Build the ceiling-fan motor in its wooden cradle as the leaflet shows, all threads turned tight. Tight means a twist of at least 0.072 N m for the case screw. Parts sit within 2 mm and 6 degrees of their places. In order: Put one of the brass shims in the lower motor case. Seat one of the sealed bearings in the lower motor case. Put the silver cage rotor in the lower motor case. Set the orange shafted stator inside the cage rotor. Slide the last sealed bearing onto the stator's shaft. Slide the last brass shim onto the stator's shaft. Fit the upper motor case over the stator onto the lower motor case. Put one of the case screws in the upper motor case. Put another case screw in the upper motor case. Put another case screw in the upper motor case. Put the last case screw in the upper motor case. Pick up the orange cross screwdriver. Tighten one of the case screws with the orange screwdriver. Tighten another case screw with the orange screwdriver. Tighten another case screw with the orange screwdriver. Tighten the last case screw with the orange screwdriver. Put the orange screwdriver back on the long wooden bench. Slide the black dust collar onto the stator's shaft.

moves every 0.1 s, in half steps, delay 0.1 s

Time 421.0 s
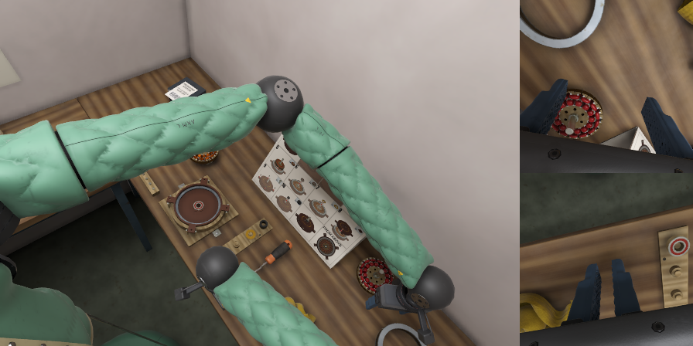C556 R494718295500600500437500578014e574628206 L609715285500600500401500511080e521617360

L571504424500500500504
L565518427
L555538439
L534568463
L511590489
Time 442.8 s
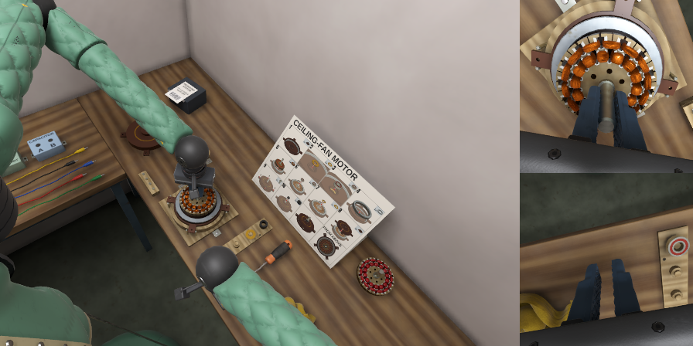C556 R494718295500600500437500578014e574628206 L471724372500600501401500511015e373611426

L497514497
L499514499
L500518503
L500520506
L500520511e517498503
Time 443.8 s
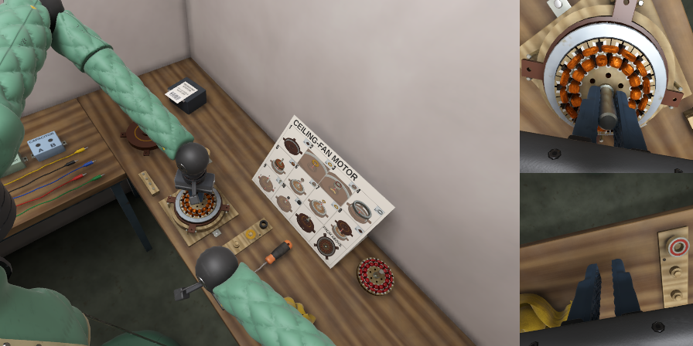C556 R494718295500600500437500578014e574628206 L471728371500600500401500511015e377611427

hold
L499504504
L499494501
L499488499497500500500
L499484499493500499500
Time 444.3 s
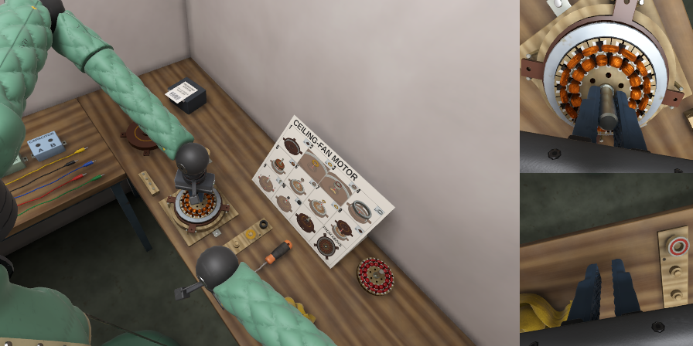C556 R494718296500600500437500578014e574628206 L471728371500600500401500511015e376611426

L499484499489500500500
L500486500487500501500
L499486501487500501500
L499488501489500500500
L499490501493500501500
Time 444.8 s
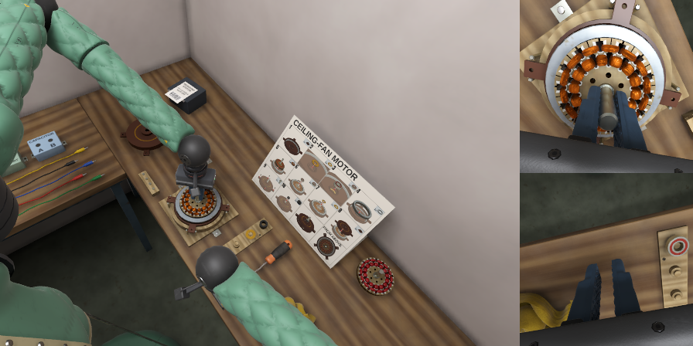C556 R494718295500600500437500578014e574628206 L470726371499599488401500511015e372610425

hold
hold
hold
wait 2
L497494497
hold
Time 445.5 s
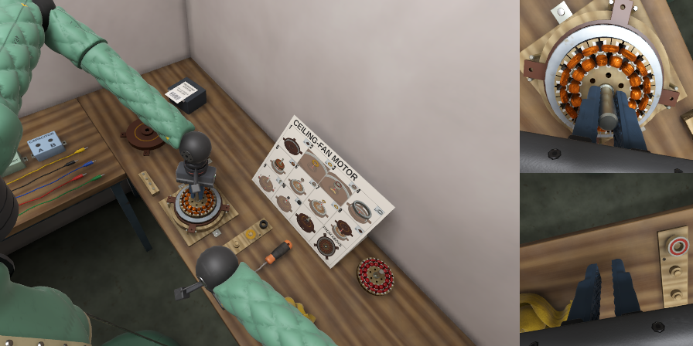C556 R494718295500600500437500578014e574628206 L470726372498599486401500511015e372610425

hold
hold
L499494499
L499498499
L500500497
L500498497
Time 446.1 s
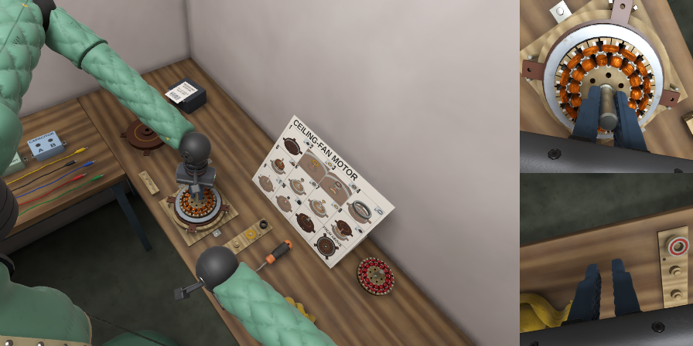C556 R494718295500600500437500578014e574628206 L470727372498599486401500511015e372610426

L499498499
L499498499
L499500499
L499500499
L499502499
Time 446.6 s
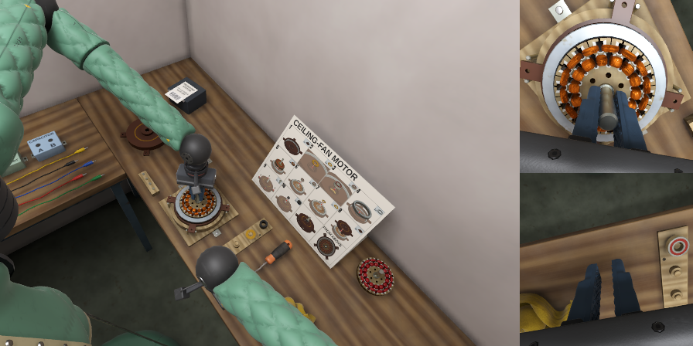C556 R494718295500600500437500578014e574628206 L471729372498599486401500511015e373611426

L499502499
L500502497
L499500496
L497500497
hold
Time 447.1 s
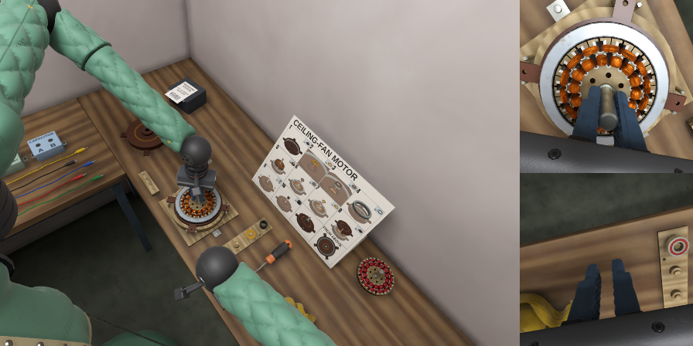C556 R494718295500600500437500578014e574628206 L471730372498599486401500511015e374611426

hold
L499492499500500500500
hold
hold
hold
L500500497500500500519
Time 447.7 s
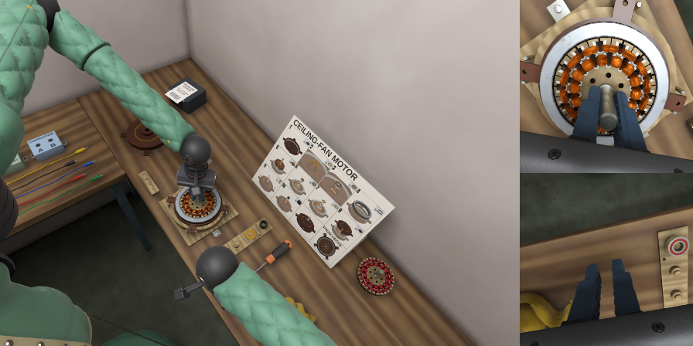C556 R494718295500600500437500578014e574628206 L471730372498599485401500511015e374611426

hold
hold
hold
L497500497500500500507
L497488497504500499500
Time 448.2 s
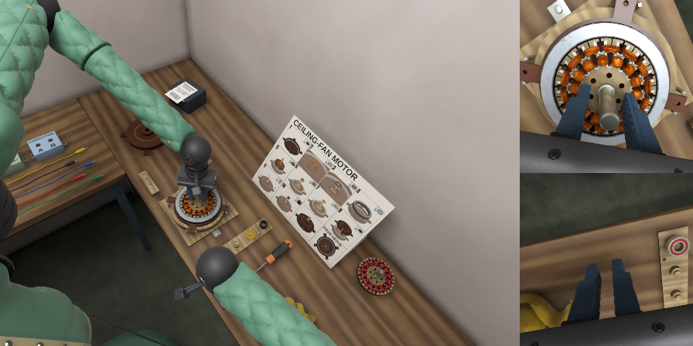C556 R494718295500600500437500578014e574628206 L471730372498599486401500511041e374611426

L499472499508500500514
L499448501513500499500
L500424503517500497507
L499426501517500497500
L499446499513500499500
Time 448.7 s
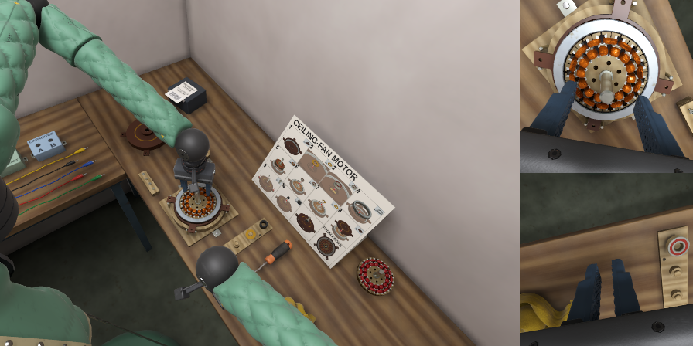C556 R494718295500600500437500578014e574628206 L471715372500600497401501511062e368609424

L500470500
hold
L499500499
hold
hold
B498501507
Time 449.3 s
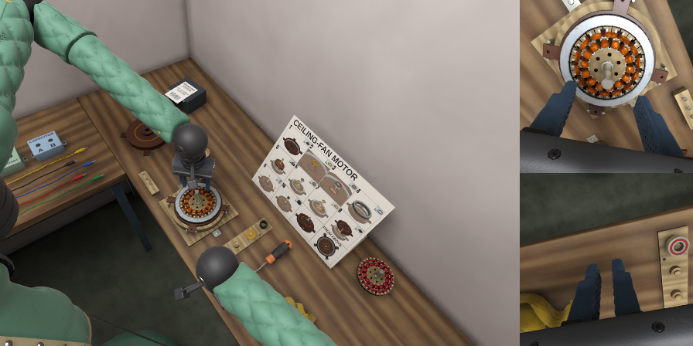C556 R494718295500600500437500578014e574628206 L471711373500600500401500511062e366609424

B495504522
B491507539
B487508552
B484509560
B483511565
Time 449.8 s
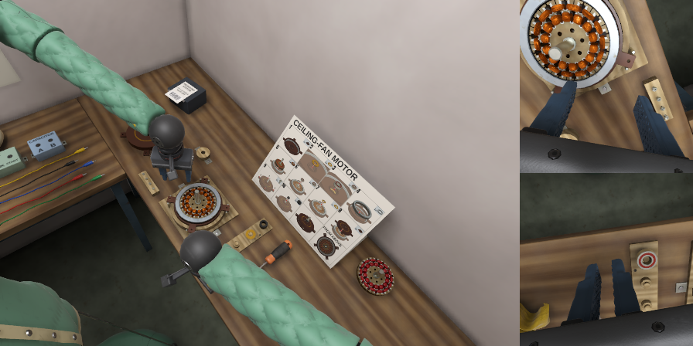C556 R479718308500600500427500569014e569628234 L446712381500600500400500498062e330609416

B485510561
B487508553
B490506540
B495504523
hold
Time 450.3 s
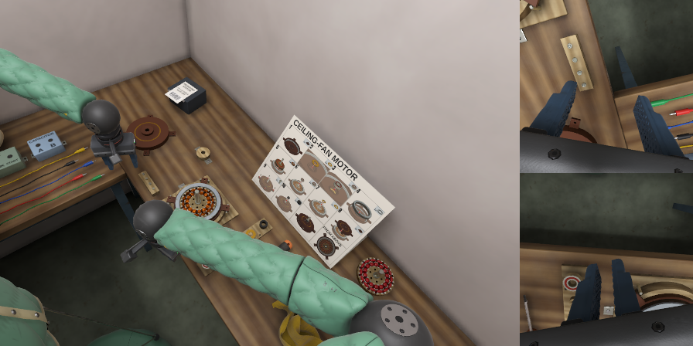C556 R455718321500600500416500554014e560628262 L409712387501600500402501479062e293609403

hold
hold
hold
hold
hold
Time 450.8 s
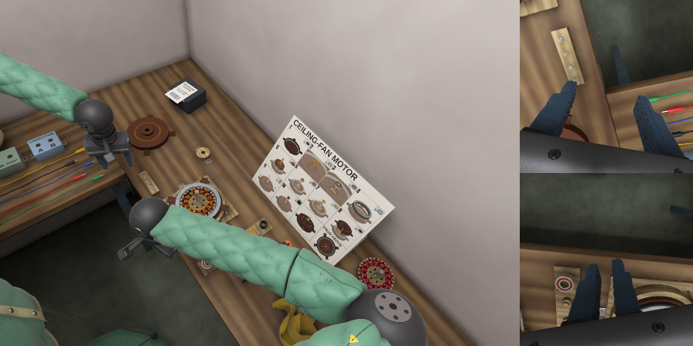C556 R455718322500600500415500553014e559628263 L408711388500600500402500478062e292609402

hold
R518510499500506500506
R540522497500514500519
R565536497500522500500
R581544499500526500514
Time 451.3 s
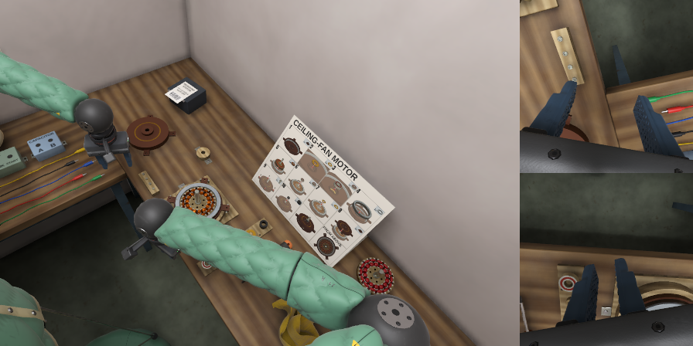C556 R461721322500600499419500559033e563630256 L408712388500600500402500478062e293609403

R588546500503530500500
R588550500503530500506
R568554497500522500500
R545556497500514500500
R521550499501508499500
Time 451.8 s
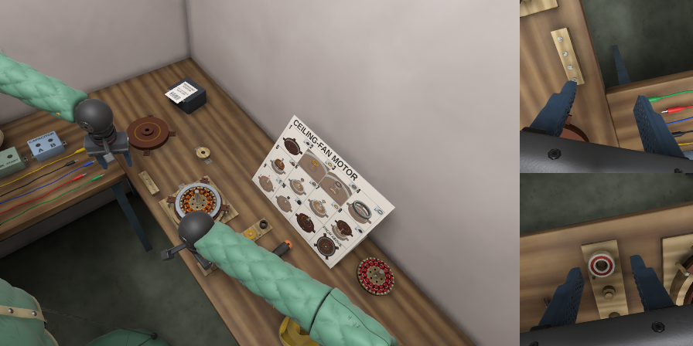C556 R482735322500600500435500576051e568636242 L408711388500600500402500478062e292609402

R507544499
R500524500
hold
R499500496
hold
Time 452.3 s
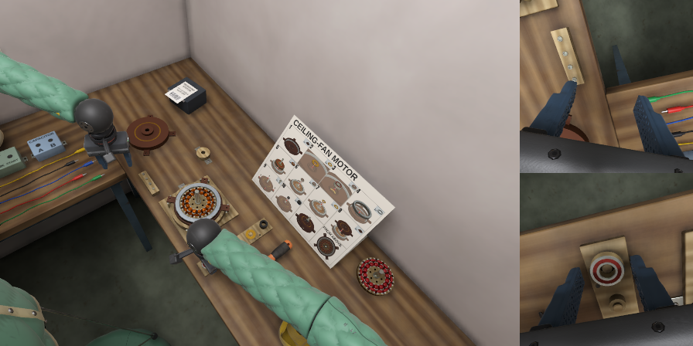C556 R483742322500600500437500578051e567640241 L408712388500600500402500478062e293609403

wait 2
R500500497500500500460
R500500497500500500460
R500500497500500500460
R499500499500500500460
hold
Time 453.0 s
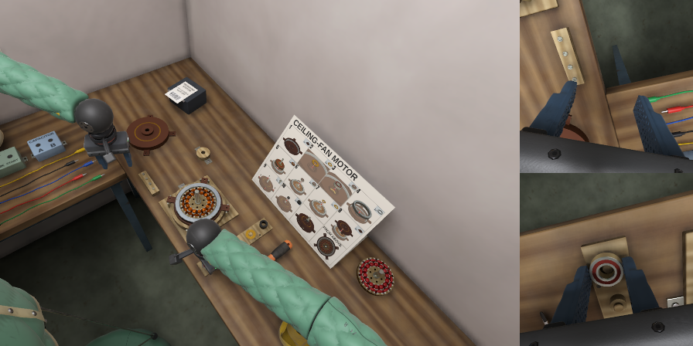C556 R483742322500600500437500578034e567640241 L408712388500600500402500478062e293609403

hold
R500490497
R500470497
R499446507
R493426524
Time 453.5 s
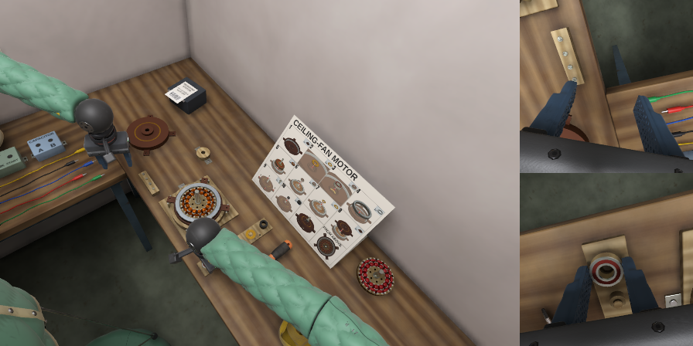C556 R483738322500600500437500578034e568636242 L408712388500600500402500478062e292609402

R487422547e494454542
R480434568e483460562
R477446582
R476448586
R477448585
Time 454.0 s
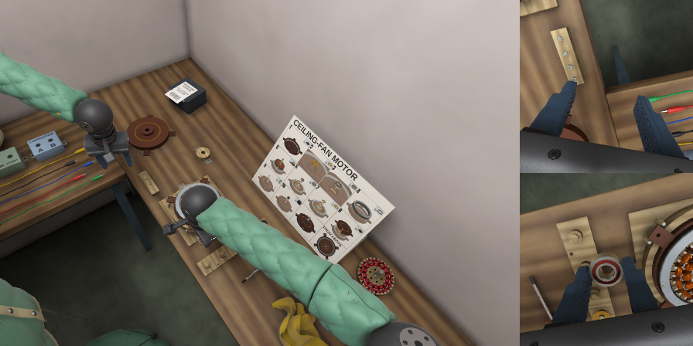C556 R479720339500600500437500578034e563627257 L408712388500600500402500478062e293609403

R477448585
R479450583
R477448585
R477460579
R480478571500498500500
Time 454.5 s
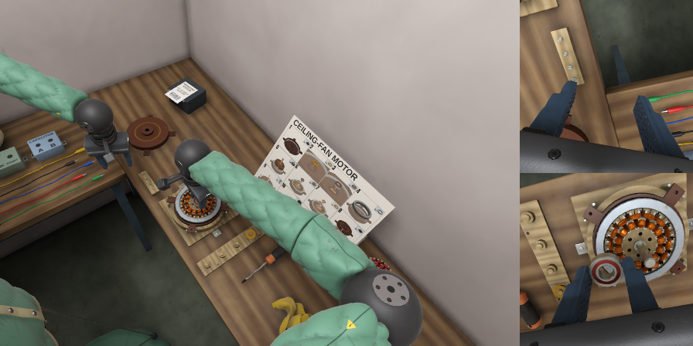C556 R473706363500600500437500578034e553621274 L408712388500600500402500478062e293609403

R486502548
R493526524
R499534504
hold
R500504497
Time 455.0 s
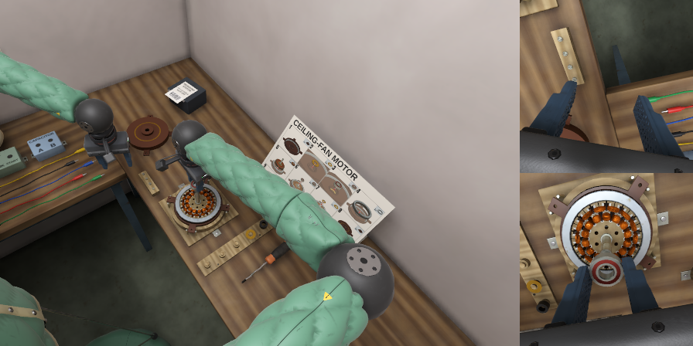C556 R471709372500600499437500577034e549624279 L408712388500600500402500478062e293609403

hold
hold
R500514497
R500530497
R499534496
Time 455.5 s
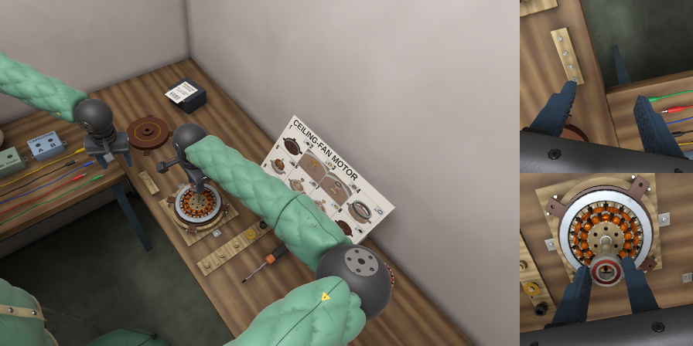C556 R471713373500600500437500577034e549626279 L408712388500600500402500478062e293609403

R499530496
R499530496
R500532497
R500540497
R500544497
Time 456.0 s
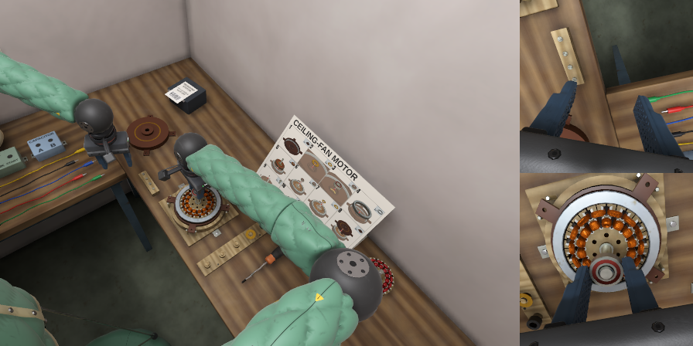C556 R471722372500600499437501577034e547631279 L408711388500600500402500478062e293609403

R500546497
R500546497
R500536497
R499524499
R499512499
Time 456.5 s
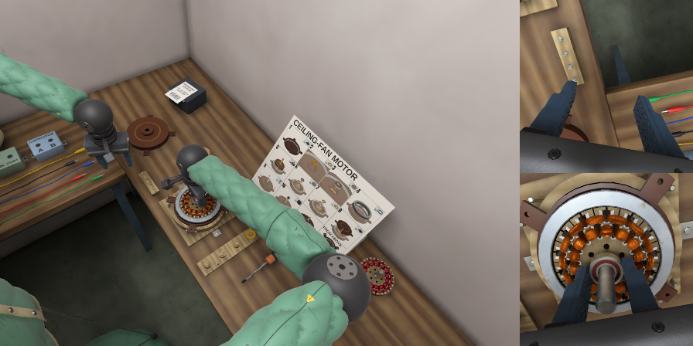C556 R471733372500600499437501577034e545637280 L408711388500600500402500478062e293609403

hold
hold
R500500497
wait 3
R500500497500500500510
R500500497500500500509
hold
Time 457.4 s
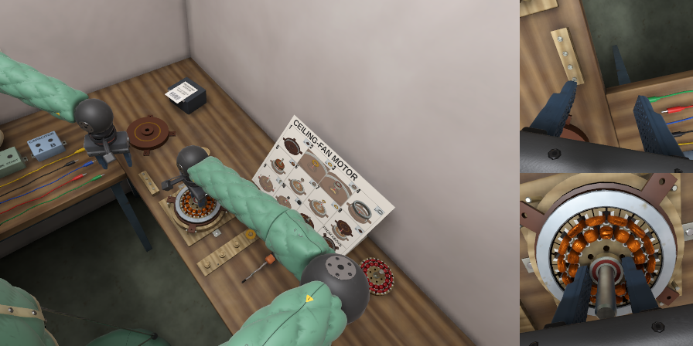C556 R471733372500600499437500577044e545637280 L408712388500600500402500478062e293609403

hold
R499490499
R499470499
R497442497
R497414497
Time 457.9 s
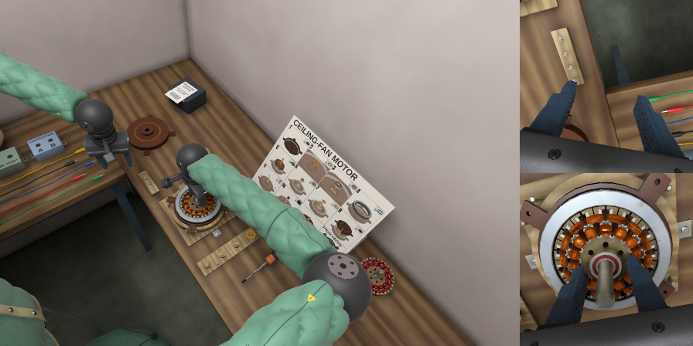C556 R470726372500600500437500577043e546633280 L408712388500600500402500478062e293609403

R506406494
R524424484
R547458476
R568504463
R586534454501502501503
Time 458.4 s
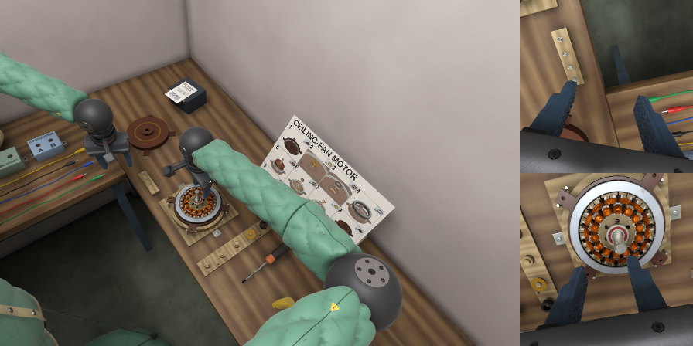C556 R480712368500600500437500577043e554624272 L408712388500600500402500478062e293609403

R589546451
R592548451500500500504
R592548451
R592550451
R591552452
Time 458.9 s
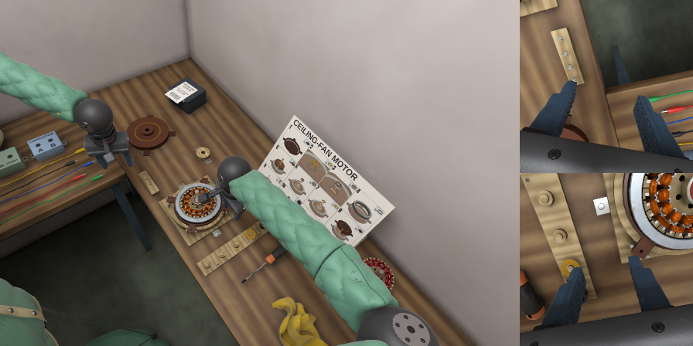C556 R504724355499600500437500578047e565629252 L408712388500600500402500478062e292609402

R575556459
R548566472
R520570486
R507560496
R500542497
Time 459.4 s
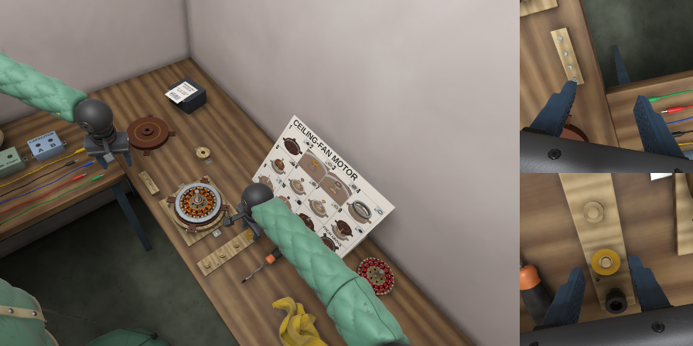C556 R516741349499600500437500578047e566637245 L408712388500600500402500478062e292609402

R500520497
hold
R499500499
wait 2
R500500497500500500480
hold
